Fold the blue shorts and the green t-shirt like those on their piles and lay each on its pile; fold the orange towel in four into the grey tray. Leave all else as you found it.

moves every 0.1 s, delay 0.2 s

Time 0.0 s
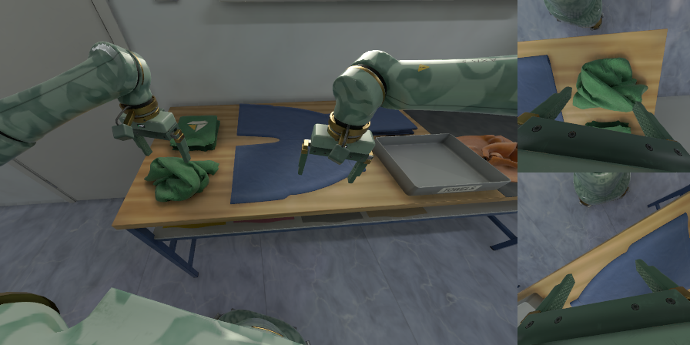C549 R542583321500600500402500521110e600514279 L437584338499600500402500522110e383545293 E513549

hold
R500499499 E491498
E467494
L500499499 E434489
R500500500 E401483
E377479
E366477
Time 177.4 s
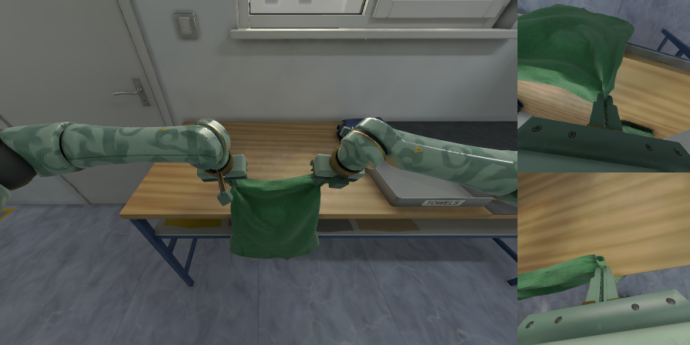C542 R544594343489590541599511503003e614545285 L482593343510590542401511501003e407536298 E500542

R500512526498500500500 L500513526498500500500
R500509528498500500500 L500510528498500500500
R499509528498500500500 L500509528498500500500
R499509528498500500500 L500509528499500500500
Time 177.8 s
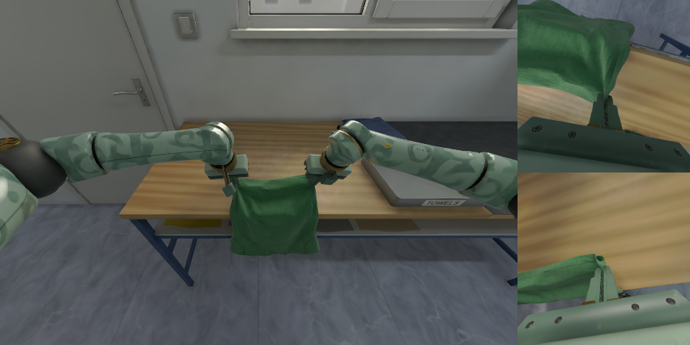C542 R544602353489593536599511503003e608549290 L482602352510593536401511501003e412542299 E500542

R500509528 L500509528499500500500
R500508529499500500500 L500509528498500500500
R499508526498500500500 L500509526498500500500
R499505516 L500505516
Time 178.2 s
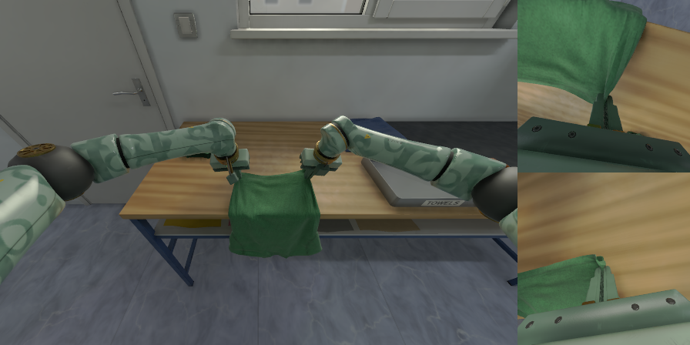C542 R544607365489594532599510502003e600551295 L482607364510594532401510501003e420546302 E500542

R500501505
hold
L500499499
hold
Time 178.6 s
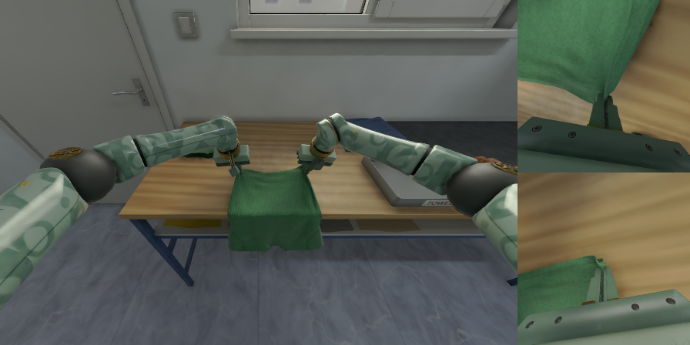C542 R544609372489595530599510502003e594551298 L482609372510595530401510501003e426549303 E500542

R500500500
hold
hold
hold
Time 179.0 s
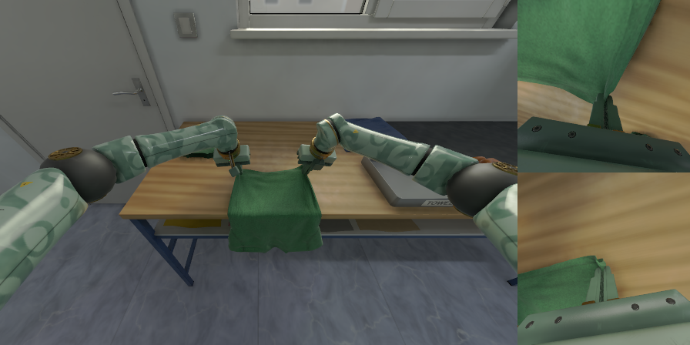C542 R544609372489595530599510502003e594551298 L481609372510595531401510501003e426549303 E500542

hold
hold
hold
hold
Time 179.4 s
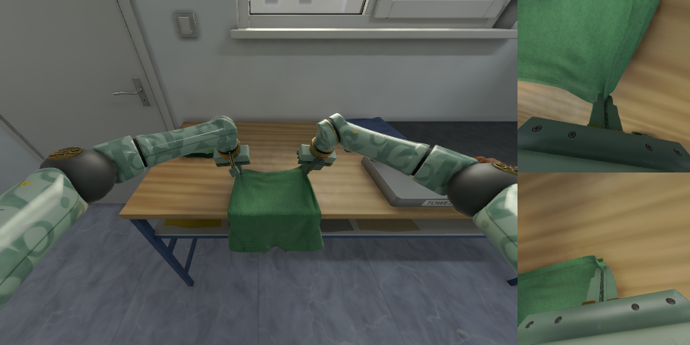C542 R544609372489595530599510502003e594551298 L482609372510595531401510501003e426549303 E500542

hold
hold
hold
hold
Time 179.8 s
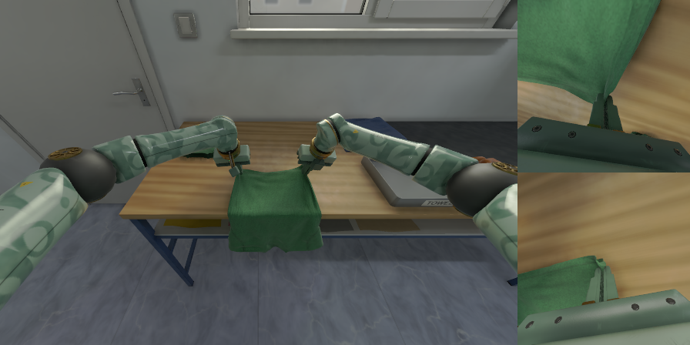C542 R544609372489595530599510502003e594551298 L482609372510595531401510501003e426549303 E500542

hold
hold
hold
hold
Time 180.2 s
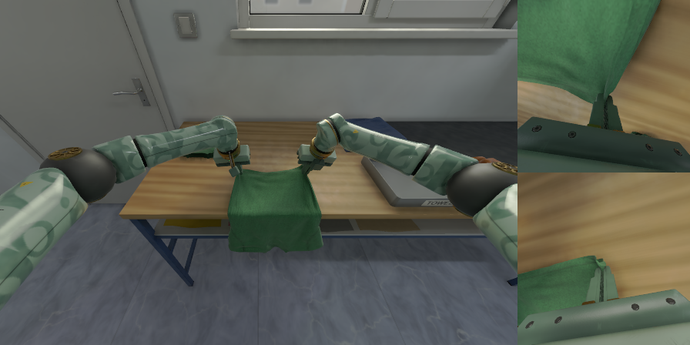C542 R544609372489595530599510502003e594551298 L482609372510595531401510501003e426549303 E500542

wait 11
B501500500
B503500500
B505499500
B507499500
B508499500
B509499500
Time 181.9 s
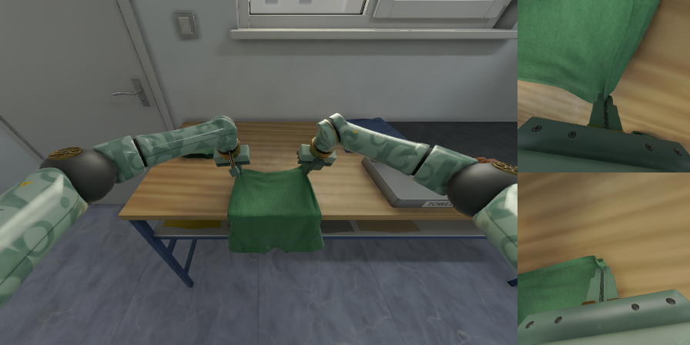C542 R544609372489595530599510502003e594551298 L482609372510595531401510501003e426549303 E500542

B511499500
B513499500
B514498500
B516498500
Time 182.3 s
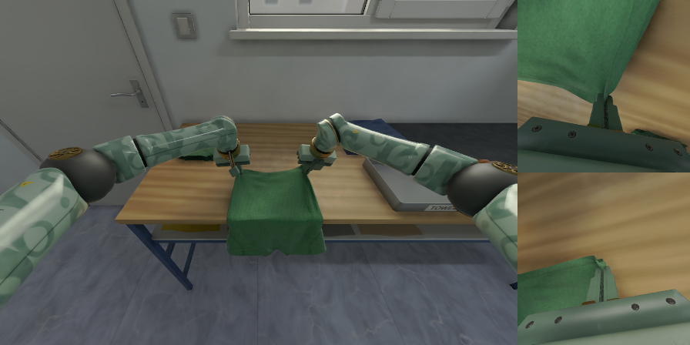C542 R544609372489595531599510502003e594551297 L482609372510595531401510501003e426549303 E500542

B517498500
B518498500
B519498500
B520498500
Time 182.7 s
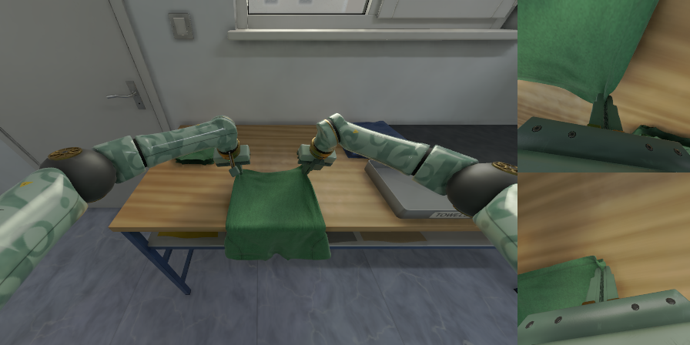C542 R544609372489595530599510502003e594551297 L481609372510595531401510501003e426549302 E500542

B520498500
B521498500
B521497500
B522497501
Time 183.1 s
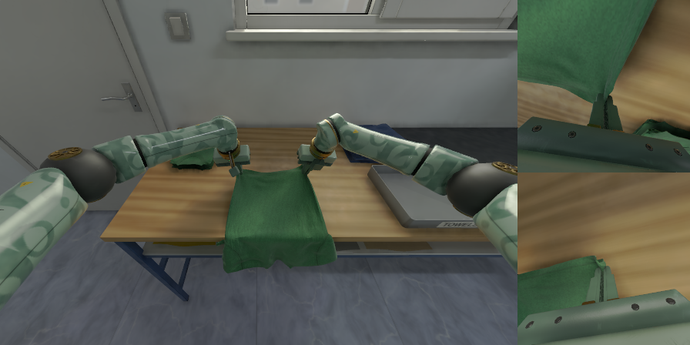C542 R544609372489595530599510502003e594551297 L481609372510595531401510501003e426549302 E500542

B522498501
B523498500
B523497500
B522497500
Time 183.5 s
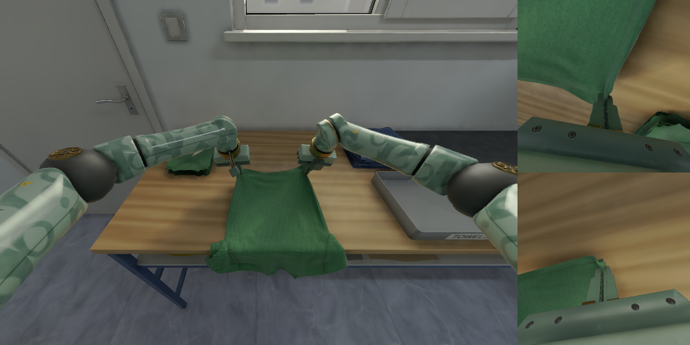C542 R544609372489595530599510502003e594551297 L481609372510595531401510501003e426549302 E500542

B522498500
B521498500
B521498500
B520497500
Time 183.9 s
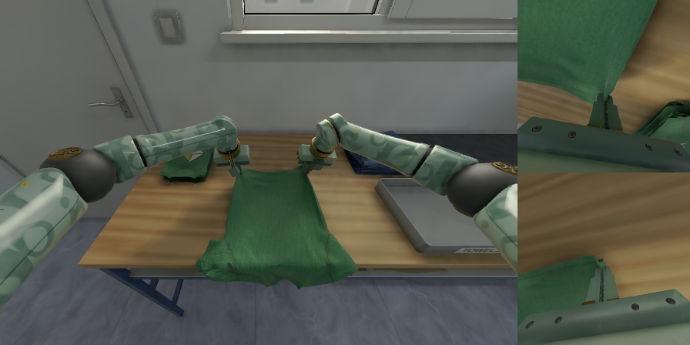C542 R544609372489595530599510502003e593551297 L481609372510595531401510501003e426549302 E500542

B520498500
B519498500
B517498500
B516498500
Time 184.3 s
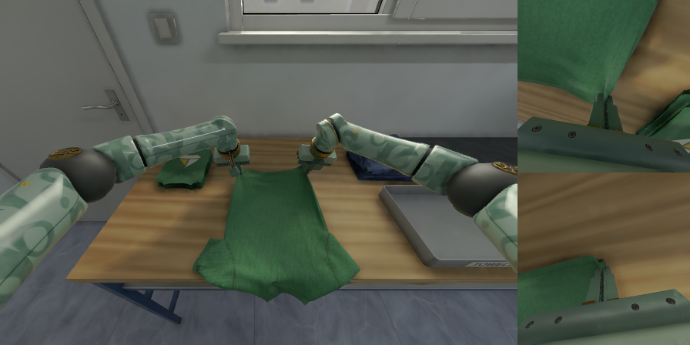C542 R544609372489595530599510502003e593551297 L481609372510595531401510501003e426549302 E500542

B515498500
B514498500
B512499500
B510499500
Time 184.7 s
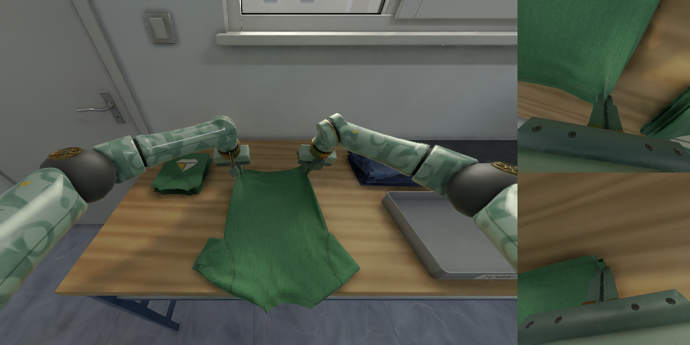C542 R544609372489595530599510502003e594551297 L482609372510595531401510501003e426549302 E500542

B509499500
B508499500
B506500500
B504500500
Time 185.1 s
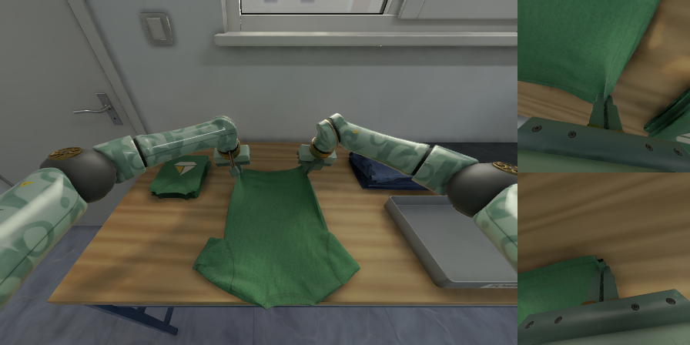C542 R544609372489595530599510502003e594551298 L482609372510595531401510501003e426549303 E500542

hold
hold
hold
hold
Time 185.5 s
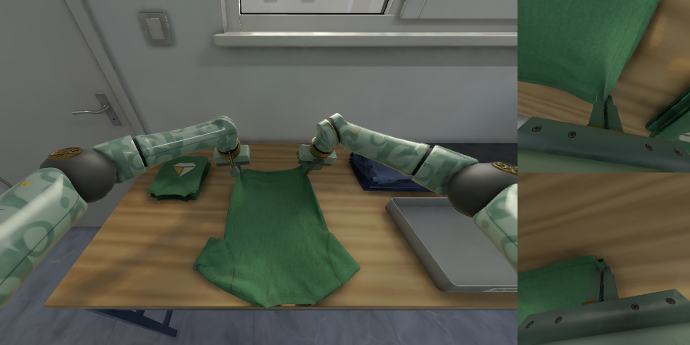C542 R544609372489595530599510502003e594551298 L482609372510595531401510501003e426549303 E500542

E500505
E500522
E500543
E500554
E500544
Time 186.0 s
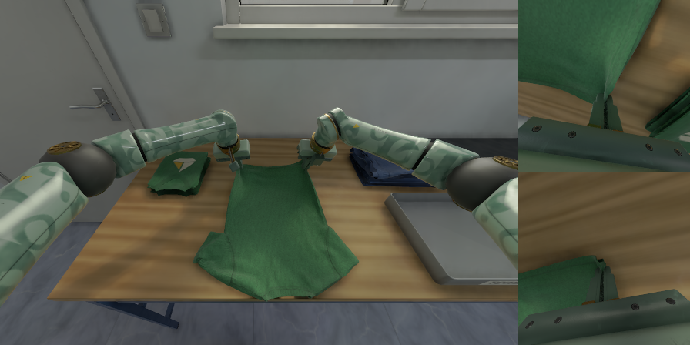C545 R544608373489595530599510502003e594550298 L481608372510595531401510501003e426548304 E500545

hold
hold
hold
hold
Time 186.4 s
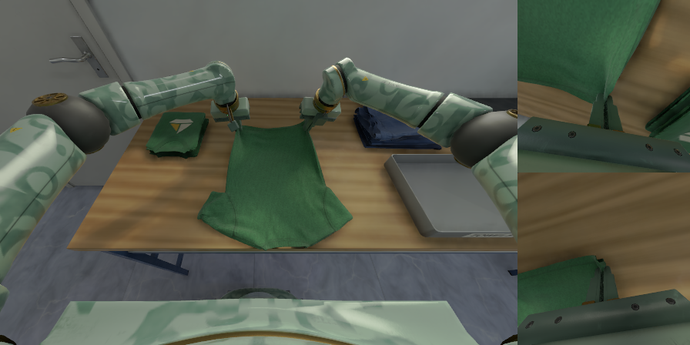C555 R544605375489595530599510502003e594547301 L481605375510595531401510501003e426544306 E500555

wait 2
R500505500 L500504501
R500511501499500500500 L500509502
R500514502498500500500 L501512502
R500513503 L501511503
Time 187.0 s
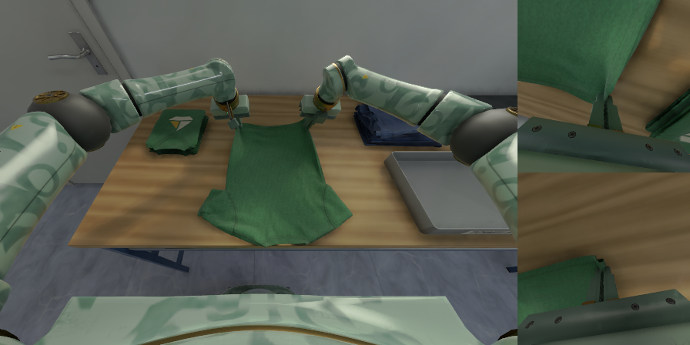C555 R544606376489595530599510502003e593547301 L481606376510595531401510501003e426545306 E500555

R500512502499500500500 L501510502
R501512501499500500514 L500510502
R504507501499500499500 L500506501
R507501501500500497520
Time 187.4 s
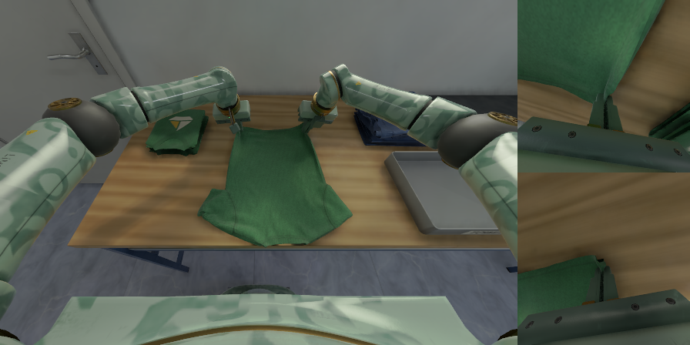C555 R544612377489595528599510502003e591550302 L482611377510595531401510501003e428548306 E500555

R509498500500501497500
R509499499500501497517
R509499499500501497500
R508496499500500497500 L500500500
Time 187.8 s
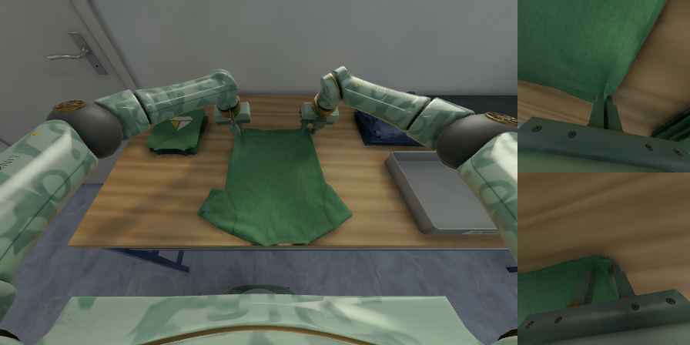C555 R547613377493596527600507501047e590550302 L482612377510595531401510501003e429549306 E500555

R506484496499500498500
R502472493498500499505
R500466491498500500500
R497467489498500500500
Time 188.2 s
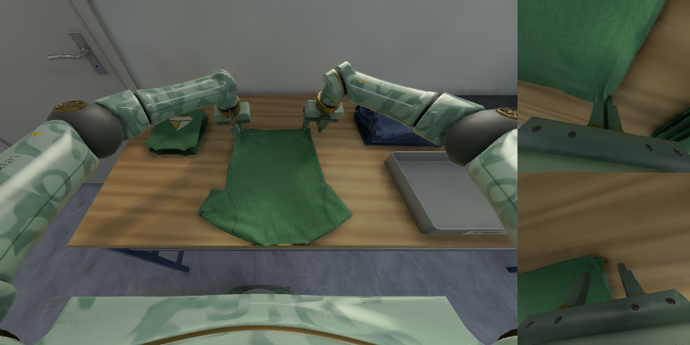C555 R550609376496596527600504501055e592548302 L482612377510595531401510501003e429549306 E500555

R488477480497501500500
R476488470496501501500
R471494465496501502500
R470494465496502502503
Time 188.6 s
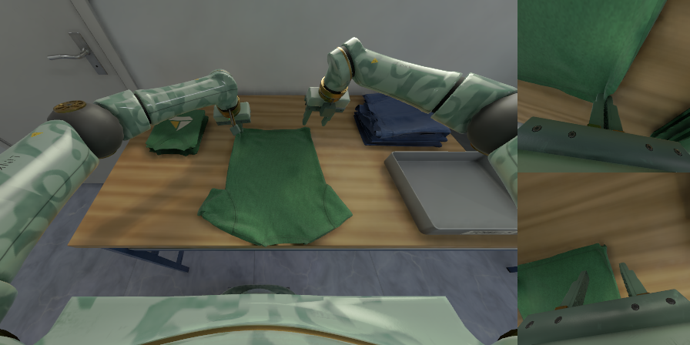C555 R546598370496597523600504500055e595541301 L482612377510595531401510501003e429549306 E500555

R470494465496502501500
R470494465496501501500
R470494465495501502500
R469494465495502502500
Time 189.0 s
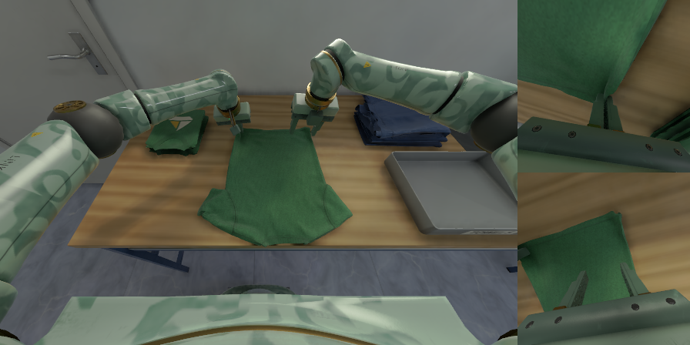C555 R534595355495598518600506497058e595540301 L482612377510595531401510501003e429549306 E500555

R469494465496502501500
R470494465496502501500
R470494465496501502500
R470496466496501502500
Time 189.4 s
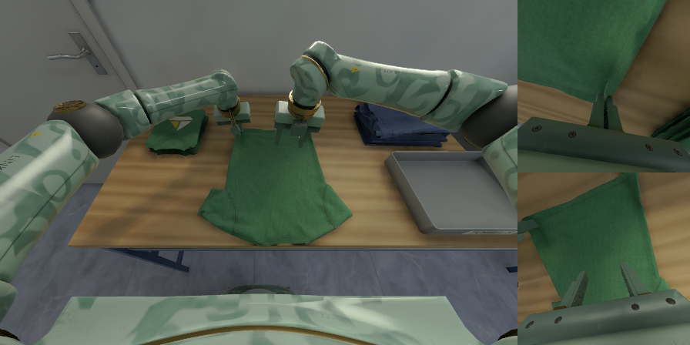C555 R521593340493599513600508494058e592539303 L482612377510595531401510501003e429549306 E500555

R465501470496502501500
R460507474497503500500
R458510476497503499500
R458510476497503499500
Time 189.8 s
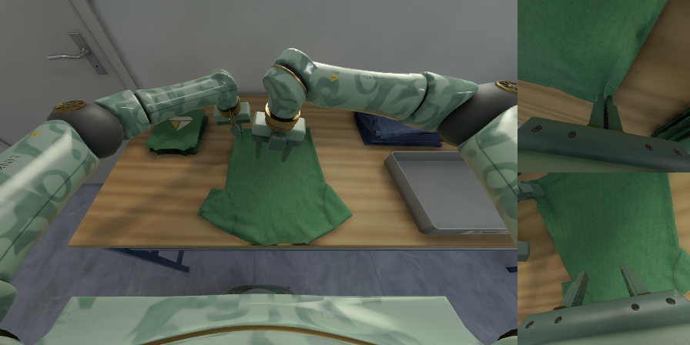C555 R506592327491599508599509491058e584540306 L482612377510595531401510501003e429549306 E500555

R458510476497503499500
R458510476498503499500
R458510476498503500500
R458510477497503500500
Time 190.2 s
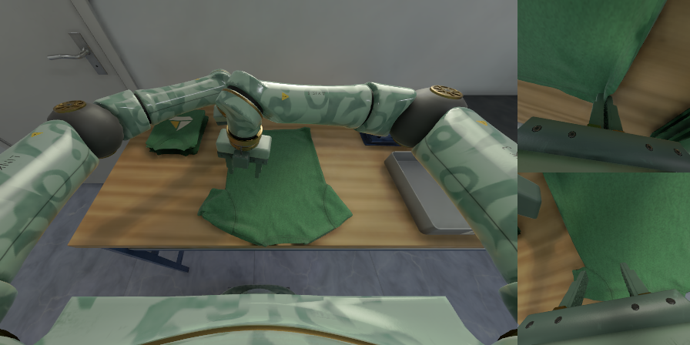C555 R489597317494600504599507486058e567543308 L482612377510595531401510501003e429549306 E500555

R458510477497503500500e458513493
R461509478498503500500
R476505485499502500500
R492501494
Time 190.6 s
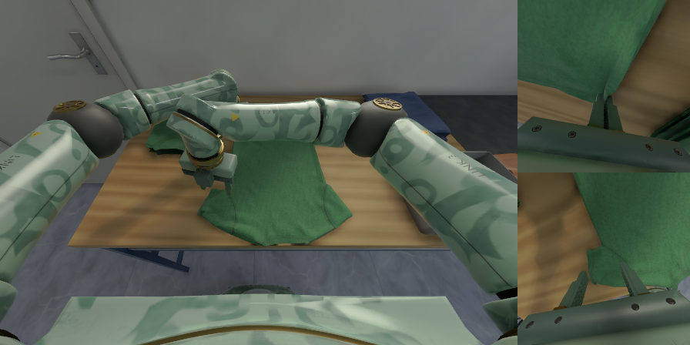C555 R471602307495600500598505481058e548548307 L482612377510595531401510501003e429549306 E500555

hold
hold
hold
R499509497500501497500
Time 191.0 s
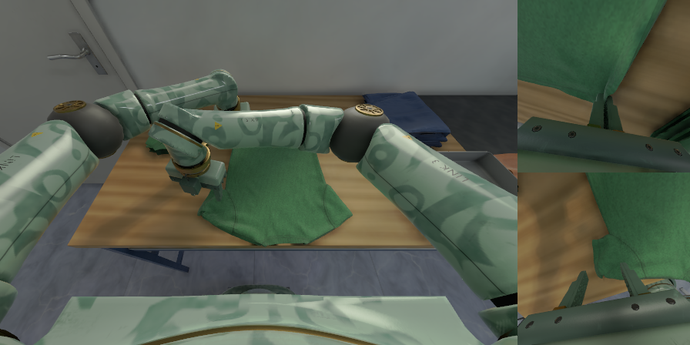C555 R466602304495600500598505480058e542549305 L482612377510595531401510501003e429549306 E500555

R498518495500502494497
R497522494500502493500
R497521494500502494500
R498517496500502496500
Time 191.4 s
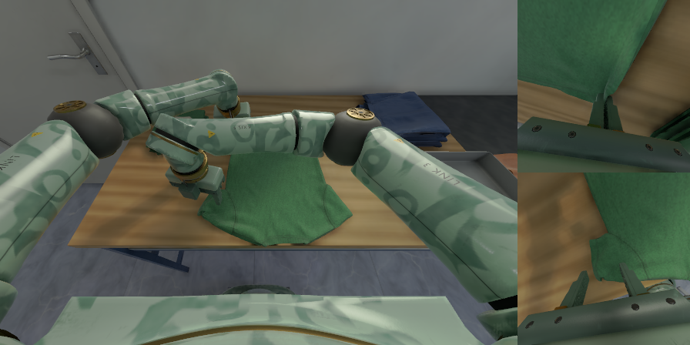C555 R466607303500600500598500478055e539550304 L482612377510595531401510501003e429549306 E500555

R499512498
R500510499
R501510500501500500494
R502506499
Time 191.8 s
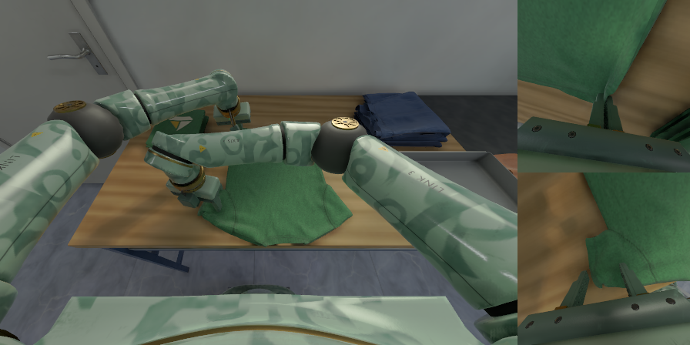C555 R465614302505600500597495476055e535553302 L482612377510595531401510501003e429549306 E500555

R502501499500500500490
R503500499
R503500499500500499490
R503500499500500498490
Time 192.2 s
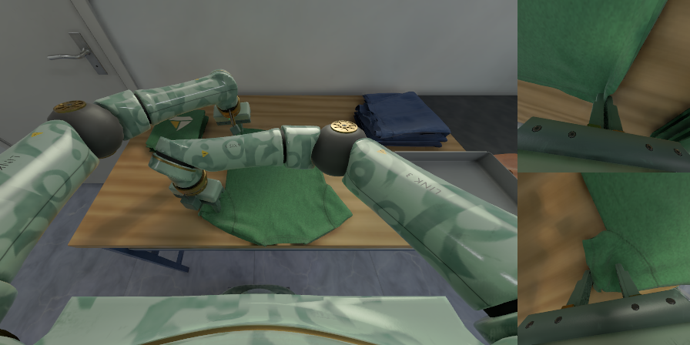C555 R466617302506600500597495476042e535555302 L482612377510595531401510501003e429549306 E500555

R503500499500500499495
R503500499500500499500
R504500499500500499490
R504500498
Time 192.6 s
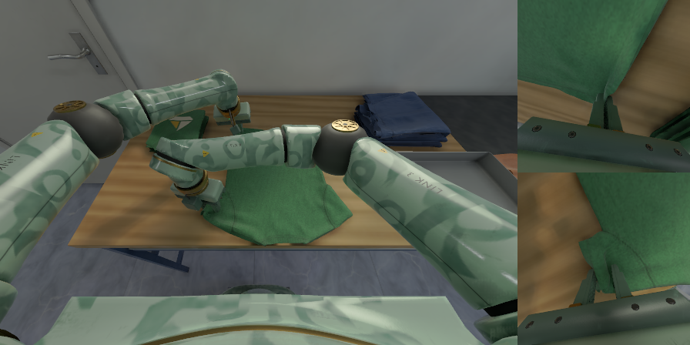C555 R467617301507600500597493476027e535554302 L482612377510595531401510501003e429549306 E500555

R503500498500500499495
R503500499
R503501499500500499494
R503501499500500498500
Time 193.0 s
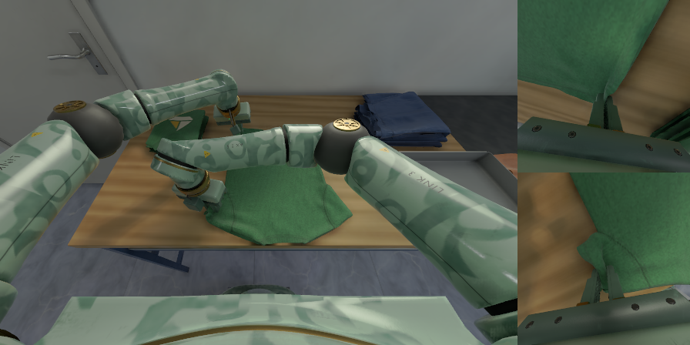C555 R468616301509600500597492476013e536554302 L482612377510595531401510501003e429549306 E500555

R503501499
hold
hold
hold
